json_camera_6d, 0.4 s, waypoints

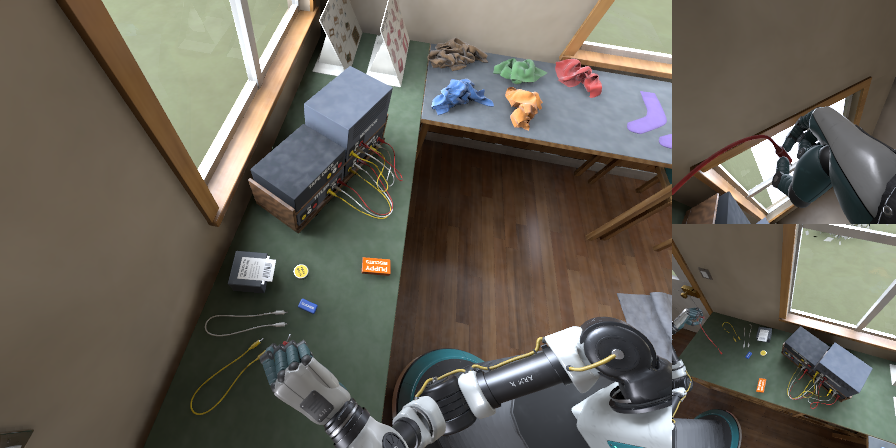R -92 211 533, -39 -46 80, -66 -46 -59, 2, tips 17 35 106, 18 57 108, 6 45 63, -10 43 56, -22 42 51. Base. Camera 1054, 3 -48 -88
{"arm": {"position": [-0.092, 0.211, 0.533], "rotation": [-0.639, 0.760, 0.122, -0.663, -0.463, -0.588], "gripper": 0.002, "thumb": [0.017, 0.035, 0.106], "index": [0.018, 0.057, 0.108], "middle": [0.006, 0.045, 0.063], "ring": [-0.010, 0.043, 0.056], "little": [-0.022, 0.042, 0.051]}, "base": [0.000, 0.000, 0.000]}

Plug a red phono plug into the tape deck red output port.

{"arm": {"position": [-0.032, 0.180, 0.620], "rotation": [-0.658, 0.727, 0.196, -0.731, -0.553, -0.401], "gripper": 0.000, "thumb": [0.019, 0.050, 0.097], "index": [0.021, 0.043, 0.099], "middle": [0.006, 0.044, 0.063], "ring": [-0.010, 0.044, 0.056], "little": [-0.021, 0.042, 0.051]}, "base": [0.000, 0.000, 0.000]}
